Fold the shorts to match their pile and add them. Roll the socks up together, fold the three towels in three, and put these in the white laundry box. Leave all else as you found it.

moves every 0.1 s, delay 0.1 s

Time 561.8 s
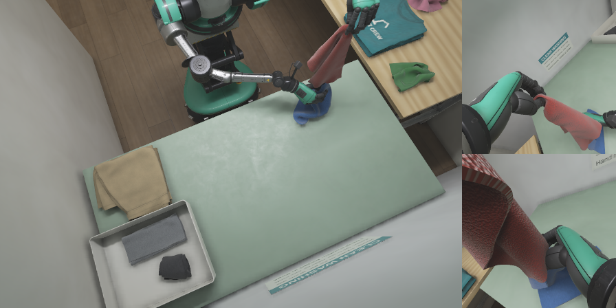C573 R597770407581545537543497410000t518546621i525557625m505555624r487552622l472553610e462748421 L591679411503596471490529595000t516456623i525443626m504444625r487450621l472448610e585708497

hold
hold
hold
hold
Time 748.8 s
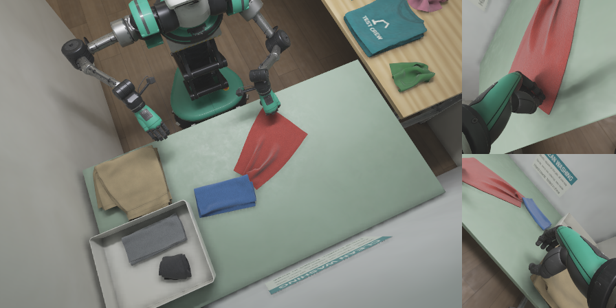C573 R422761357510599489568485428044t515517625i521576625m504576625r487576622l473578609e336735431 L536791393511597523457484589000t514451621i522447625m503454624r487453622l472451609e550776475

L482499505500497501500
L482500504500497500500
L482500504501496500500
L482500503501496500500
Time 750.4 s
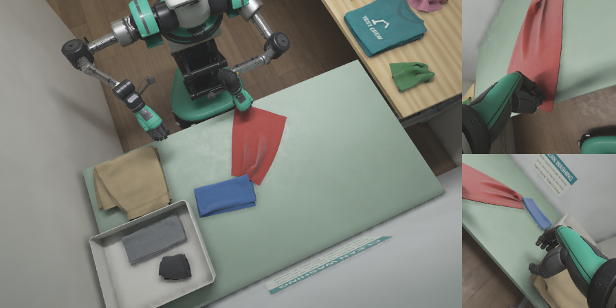C573 R422761357510599489568485428044t515517625i521576625m504576625r487576622l473578609e336735431 L504792397504596527440481577000t514451621i522447625m503454624r487453622l472451609e546763461

L482500498501497501500e492491489
L489499498t505475485i498519491m502508495e494494493
L495500499
Lm501509495
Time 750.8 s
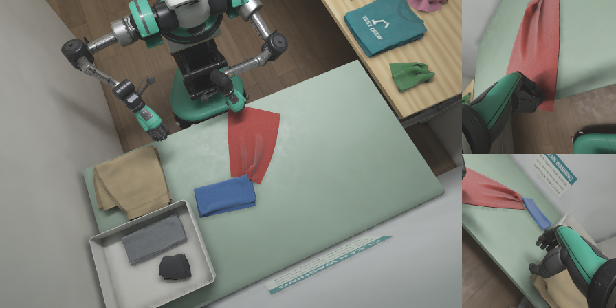C573 R422761357510599489568485428044t515517625i521576625m504576625r487576622l473578609e336735431 L498791396503596528437480575000t515451621i521446626m504454625r487453622l472451609e543759456

Lt503474485
R499499499t500503500i500498500m500497500r500497500l500498500 L500500500t503474485
R492498494t500506500i500496500m500495500r500495500l500496500 L494500498500499500500
R484497488500501500500i500496500m500495500r500495500 L488500495500497500500e491495491
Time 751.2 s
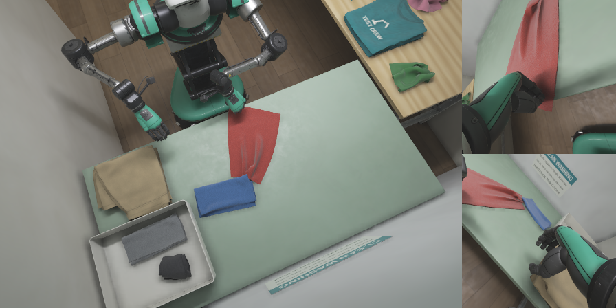C573 R422761356510599489568485428043t515518625i521576625m504576625r487576622l473578609e336735431 L497791396503596528437480575000t515450621i521445626m504455624r487453622l472451609e543759456

R480496484t500505500i500496500m500495500r500494500l500496500 L484500493500497500500e488492489
R480496484500502500500t500505500i500496500m500495500r500494500l500496500 L484500492500497500500e488489489
R482496486i500496500m500495500r500494500l500496500 L483500492500497500500e488486489
R484497488500502500500t500505500i500496500m500495500r500494500l500496500 L483500492500496500500e488485488
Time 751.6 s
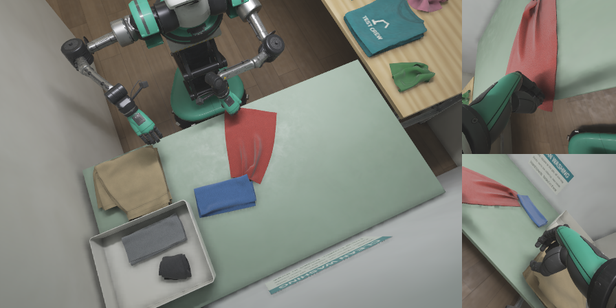C573 R415759351510599489566485427030t515524625i521570625m504569625r487568622l473573609e335735432 L492791393502596528434480572000t515450621i521445626m504455624r487453622l472451609e538756452

R486497489t500505500i500496500m500495500r500494500l500495500 L483500493500497500500e488485489
R489498491500501500500t500505500i500496500m500495500r500494500l500495500 L482500493500497500500e487485489
R493498494500501500500t500505500i500496500m500495500r500494500l500495500 L482500492500497500500e486484490
R495499497500502500500t499505500i500496500m500495500r500494500l500495500 L482500492500497500500e484485490
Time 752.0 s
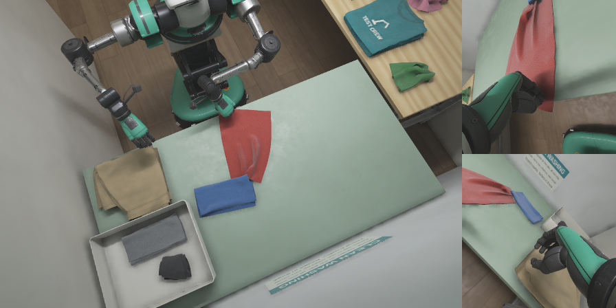C573 R409759346510599489565485426019t516530625i521565625m504562625r487561622l473567609e335735432 L485791390500596528430480569000t515450621i521445626m504455624r487453622l472451609e533750447

Rt499505500i500496500m500495500r500494500l500495500 L480500492499497501500e483484491
Rt500505500i500496500m500494500r500494500l500495500 L478500492499497501500e480485491
R500500500t500505500i500496500m500494500l500495500 L477500491500497500500e476485490
Rt500505500i500496500m500494500l500495500 L476501490501497500500e474485491
